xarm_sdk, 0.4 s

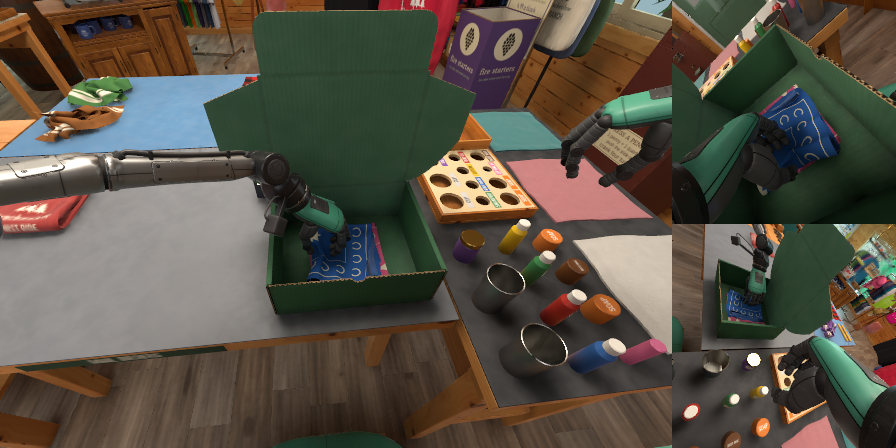R 428 -419 250, 0 0 -100, 62 78 0, 26, tips 15 26 124, 21 68 125, 4 68 125, -12 68 122, -27 70 109. L 490 -20 29, 0 10 -99, 0 99 10, 32, tips 15 -23 124, 21 -70 125, 4 -70 125, -13 -71 121, -28 -73 109. Base. Head -6 41. Camera 133 -8 503, 67 -7 -74, -10 -100 1
right.set_servo_cartesian([428.3, -419.5, 249.9, 180.0, -0.2, 141.5])
right.set_gripper_position(234)
right.move_thumb(14.9, 26.1, 124.0)
right.move_index(20.8, 67.7, 125.5)
right.move_middle(4.2, 67.5, 125.1)
right.move_ring(-12.5, 68.1, 121.7)
right.move_little(-27.5, 69.8, 109.0)
left.set_servo_cartesian([489.6, -20.4, 29.1, 174.1, 0.0, 179.8])
left.set_gripper_position(282)
left.move_thumb(15.1, -23.3, 124.4)
left.move_index(21.0, -70.1, 125.5)
left.move_middle(4.0, -70.1, 125.2)
left.move_ring(-12.5, -71.3, 121.1)
left.move_little(-27.7, -72.6, 109.4)
base.move(0.0, 0.0, 0.0)
head.move(-5.7, 41.3)

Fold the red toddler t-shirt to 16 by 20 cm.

right.set_servo_cartesian([428.1, -419.3, 250.0, 180.0, -0.1, 141.5])
right.set_gripper_position(238)
right.move_thumb(14.8, 25.7, 124.4)
right.move_index(20.8, 67.6, 125.1)
right.move_middle(4.3, 68.4, 125.3)
right.move_ring(-12.4, 67.8, 121.7)
right.move_little(-27.4, 69.9, 109.0)
left.set_servo_cartesian([489.2, -21.6, 73.3, 175.9, -0.2, 180.3])
left.set_gripper_position(281)
left.move_thumb(15.0, -23.4, 124.4)
left.move_index(21.0, -70.0, 125.5)
left.move_middle(3.9, -70.3, 125.2)
left.move_ring(-12.5, -71.4, 121.1)
left.move_little(-27.7, -72.8, 109.4)
